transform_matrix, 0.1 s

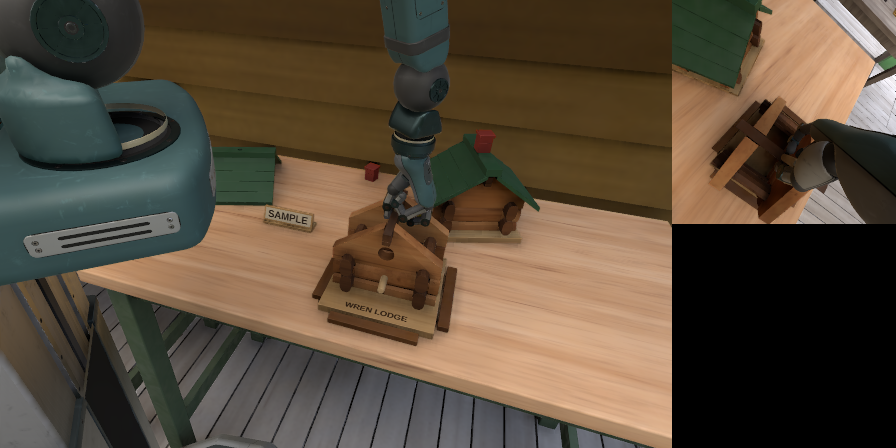R 437 107 976, -44 42 -80, 58 -55 -60, 0, tips 18 53 118, 22 72 99, 5 41 64. Base. Camera 132 -428 1375, 30 76 -57, 93 -35 2
matrix: 0.691 0.576 -0.437 0.437 0.723 -0.552 0.415 0.107 -0.002 -0.603 -0.798 0.976; gripper: 0.000; thumb: 0.018 0.053 0.118; index: 0.022 0.072 0.099; middle: 0.005 0.041 0.064
base: 0.000 0.000 0.000

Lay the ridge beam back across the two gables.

gripper: 0.014; thumb: 0.027 0.021 0.127; index: 0.022 0.070 0.099; middle: 0.005 0.040 0.064
